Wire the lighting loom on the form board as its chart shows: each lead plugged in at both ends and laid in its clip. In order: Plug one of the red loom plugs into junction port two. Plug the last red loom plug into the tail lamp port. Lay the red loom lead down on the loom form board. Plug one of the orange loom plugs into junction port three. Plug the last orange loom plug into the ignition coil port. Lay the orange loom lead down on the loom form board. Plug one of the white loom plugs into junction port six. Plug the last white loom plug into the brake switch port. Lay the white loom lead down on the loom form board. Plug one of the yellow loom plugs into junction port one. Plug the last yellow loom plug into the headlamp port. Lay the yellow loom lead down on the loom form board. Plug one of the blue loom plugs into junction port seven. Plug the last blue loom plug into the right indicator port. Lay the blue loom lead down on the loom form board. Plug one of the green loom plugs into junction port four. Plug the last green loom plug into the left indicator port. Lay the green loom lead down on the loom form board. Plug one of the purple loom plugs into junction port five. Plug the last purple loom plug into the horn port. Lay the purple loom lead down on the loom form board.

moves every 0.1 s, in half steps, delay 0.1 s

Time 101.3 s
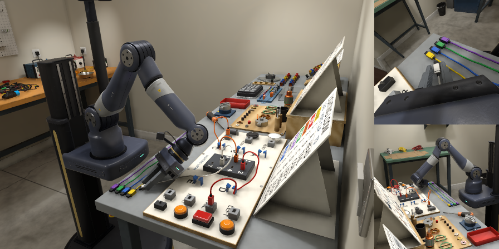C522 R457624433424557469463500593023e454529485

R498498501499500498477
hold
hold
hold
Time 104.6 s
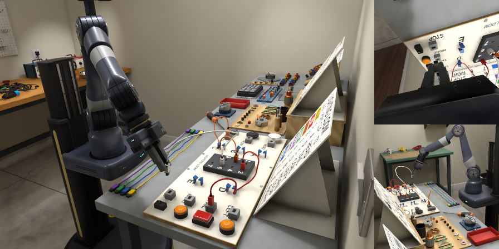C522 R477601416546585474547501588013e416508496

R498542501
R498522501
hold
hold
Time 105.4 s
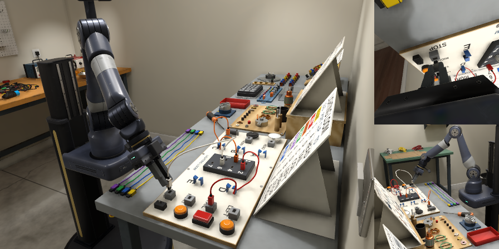C522 R478611416549583473549500587013e418510491

R500514500
R498512501
R498514501
R500516500
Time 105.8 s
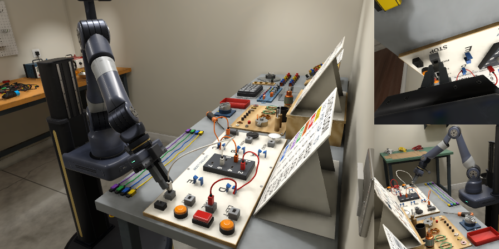C522 R478614416550582473549499587013e419511489

R500512500
hold
hold
hold
R503514500
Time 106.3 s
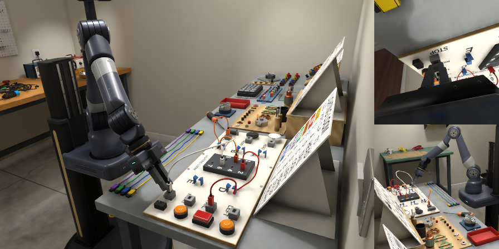C522 R478615416550582473549499587013e419511489

R503520500
R504522499
R504524499
hold
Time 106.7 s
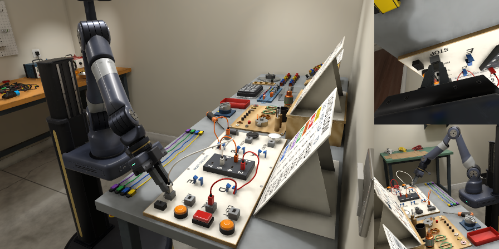C522 R478616416550582472549500587013e420511488

hold
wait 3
R504522499
R503514500
R501504502
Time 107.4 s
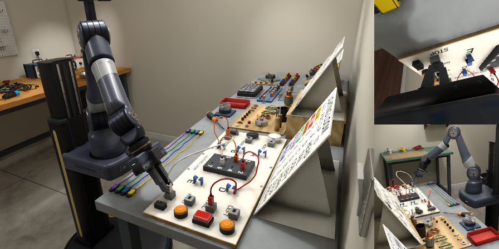C522 R478616416550582472549500587013e420511488

R501498502
R501496502
hold
hold
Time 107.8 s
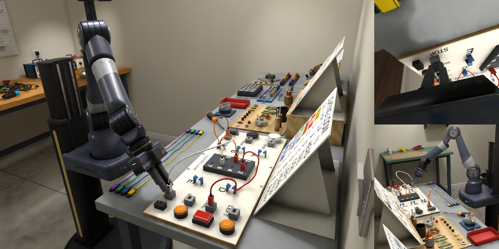C522 R478616416549583473549499587013e420511488

hold
hold
R498496501500498500510
hold
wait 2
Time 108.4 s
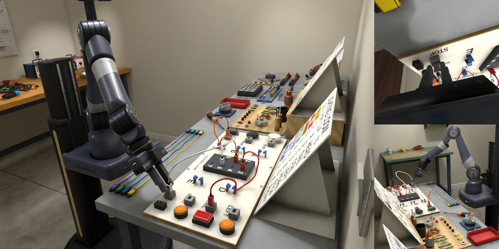C522 R478615416549583473548499588023e420511488

R494486505
R480460511
R469434519497496502536
R470418526492488506500
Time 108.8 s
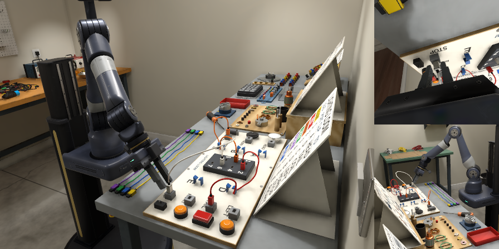C522 R476611417549583473548499588023e417509492

R477418529487482513500
R486430524482478516500
R496442521481474518500
R502448519482472519500
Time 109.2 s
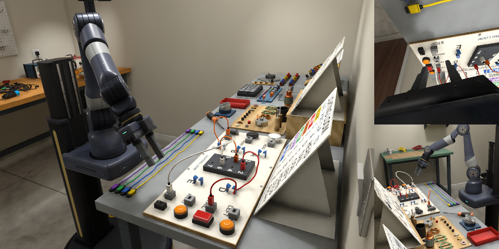C522 R470593423545584471534514593055e410504508

R505446516482472519540
R510450515481472518540
R516452513481472518540
R520452512481474518532
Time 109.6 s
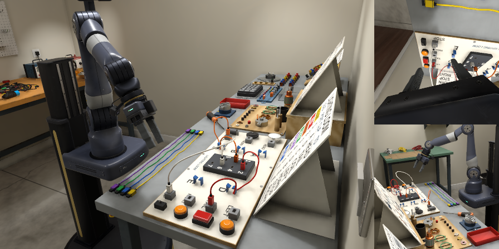C522 R472582427540586467511531594082e407503514

R525452509481474518500
R529454508481472518500
R532456505481472518500
R534456504481474518500
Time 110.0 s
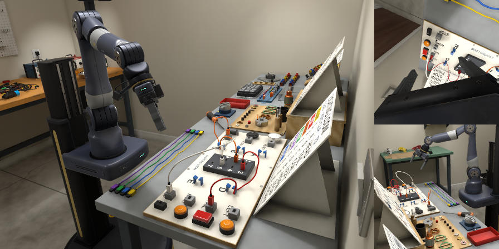C522 R477573429535586463490543590109e407502516

R534456504482474516500
R537456504482472516500
R537456504481472518500
R534458504482474516500
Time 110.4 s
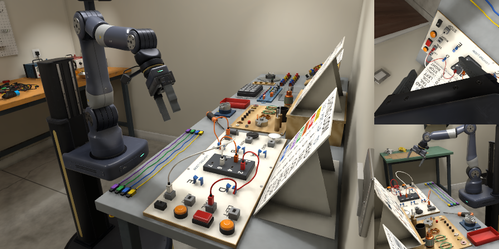C522 R485563430532585458466552579109e408503516

R529462505484478515500
R522470503489484511500
R514480502492488506500
R506492501
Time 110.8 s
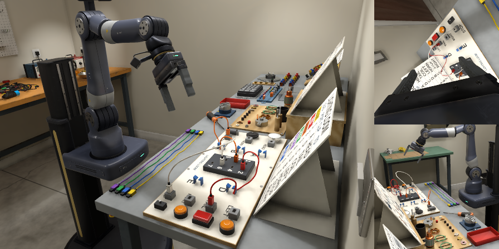C522 R492555431530583453447555564109e411503515

hold
hold
hold
hold
R526500487502496506500
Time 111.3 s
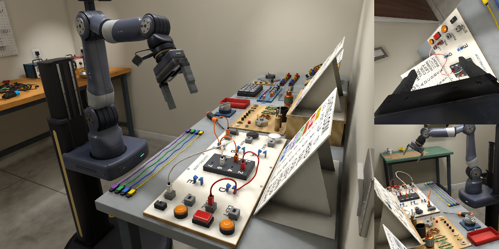C522 R492554431530583452446556563109e411503515

R555502477506492511500
R579508468508490514500
R588506463508488514500
R588506463508488514500
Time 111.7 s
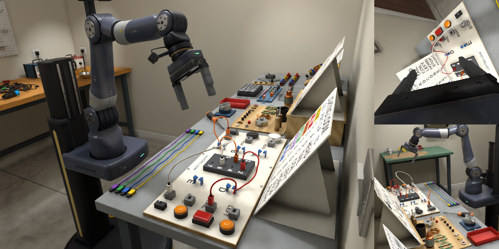C522 R508555425525588459436547561109e427508503

R580506465508488514500
R563502473507490509500
R545500482505494506500
R523498490
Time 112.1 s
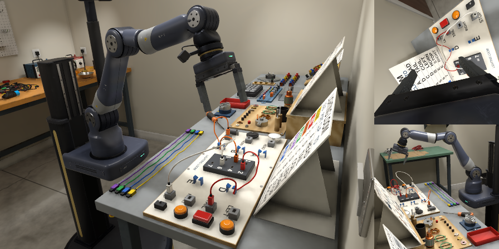C522 R521556420520592466429538559109e442518492

hold
hold
hold
R498498501
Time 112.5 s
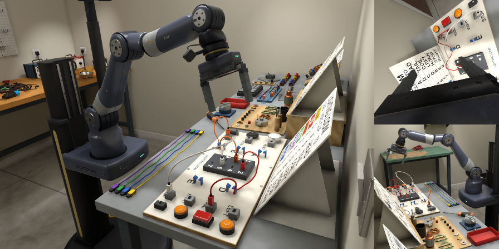C522 R523556419520592466428538559109e446521489

hold
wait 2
R495512507491500505460
R494528512480502511460
R494536518474506515460
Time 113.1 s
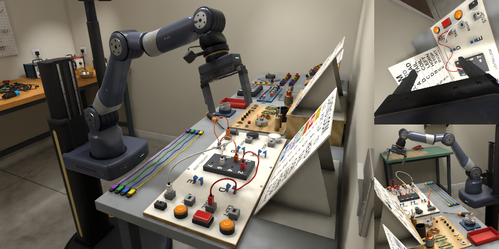C522 R523559420518591462428538557103e445520491

R492542519470508516460
R491544517468508518460
R492548512471506518460
R494552492477504513460
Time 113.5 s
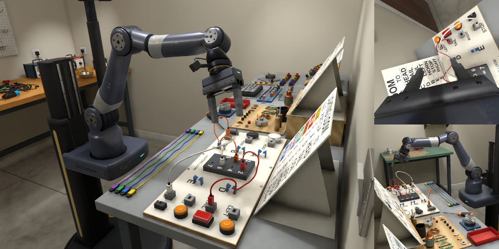C522 R521568423504581442426541553067e445517498

R494554477486502508463
R495544471
R496532472
R497524477
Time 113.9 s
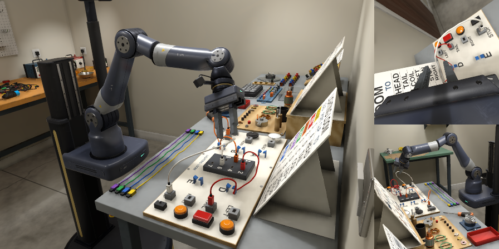C522 R521579418499576435424542550031e448519498

R498522481
R497512490
hold
hold
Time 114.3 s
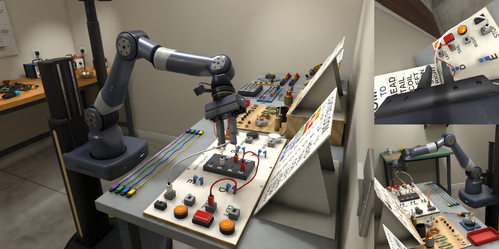C522 R521583415499576435424542550026e450521495

R498498501499500498474
hold
hold
hold
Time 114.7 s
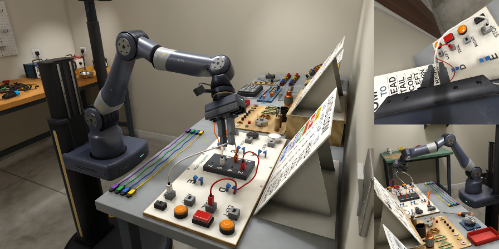C522 R521583415499576435424543550006e450521495

hold
hold
R497498500
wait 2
R487508513510504497500
R477520526522506495500
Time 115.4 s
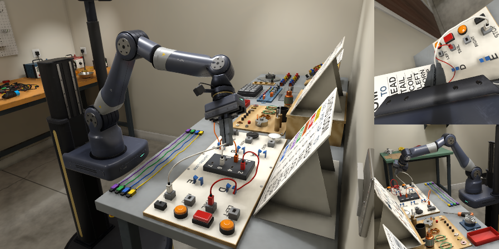C522 R521583415499576435425542550002e449520495

R469526535528508493500
R463530540532510492500
R461532541534510491500
R462534543534510491500
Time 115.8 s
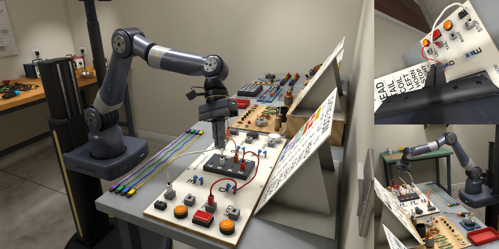C522 R515588422500587450429535562002e445518496

R465540543535510493500
R467546542535508493500
R472554532529504492500
R477560526523500494500
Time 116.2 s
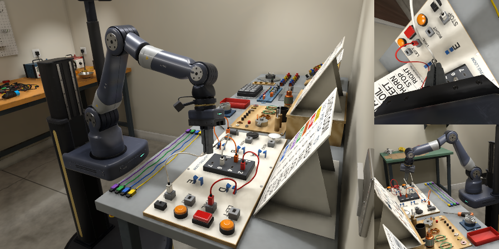C522 R507599432503597477436520574002e440516494

R486564518518498496500
R491564515515498496500
R492552509510498497500
R494538505507498499500
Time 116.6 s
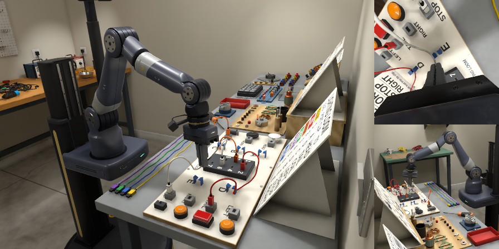C522 R505611435506599488436513576002e441518491

R498518504504498499500
hold
hold
R497498500
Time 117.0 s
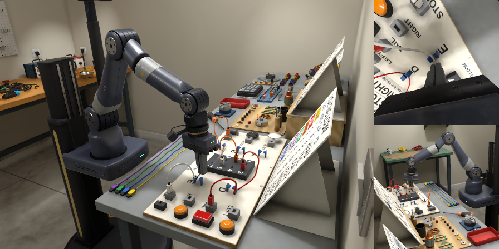C522 R504616436507599492435511575002e442519489

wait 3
R498506501
R498512501
R498516501
R498516501
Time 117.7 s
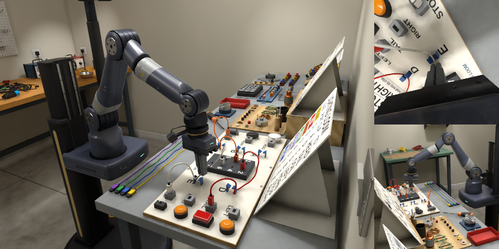C522 R504618436507599492435511575002e443519489

R500518500
R500516500
R503510498
R509502495
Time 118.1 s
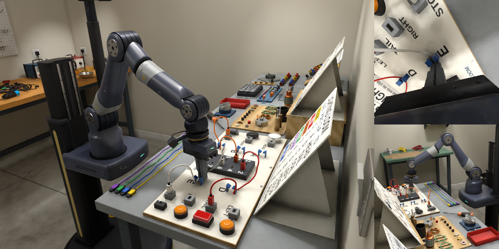C522 R504622436507599492435511575002e444521488

hold
R502498499
hold
hold
hold
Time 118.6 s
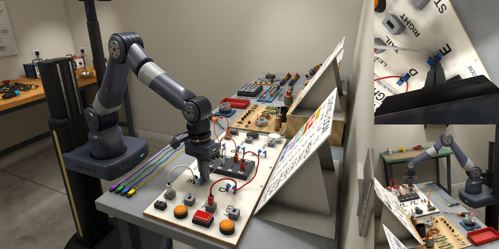C522 R506622435507599492435511575002e445522487

R498498501500500500530
hold
hold
hold
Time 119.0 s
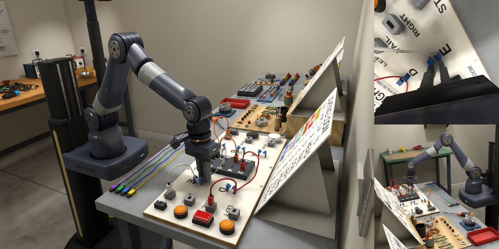C522 R506622435507599492435510575021e445522487

hold
hold
R496486501
R495464504
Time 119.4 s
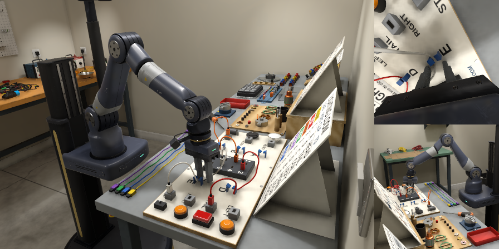C522 R506622435507599492435510575032e445522487

R495448504
R495448504
R497462502
R497484502
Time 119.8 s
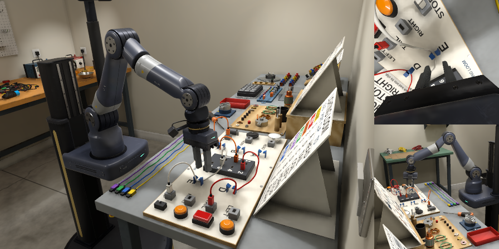C522 R505612436507599492435511575032e442519490

R498496501
hold
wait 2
R496470501493498508500
R488438502486494514500
